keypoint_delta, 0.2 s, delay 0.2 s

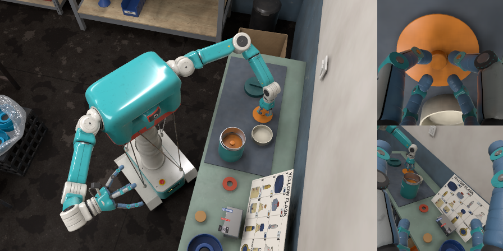R -232 1158 384, 84 10 54, 46 41 -79, 126, tips 0 -73 123, 72 0 123, 0 72 123, -72 0 123. L 395 1683 997, -1 100 0, 88 1 47, 31, tips 0 22 123, 22 0 124, 0 -22 123, -22 0 123. Base. Camera 2495, -2 88 47, 100 2 0

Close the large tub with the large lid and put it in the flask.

R500500500 L497519499509499504492499495t500505500i505500499m500495500r495500500
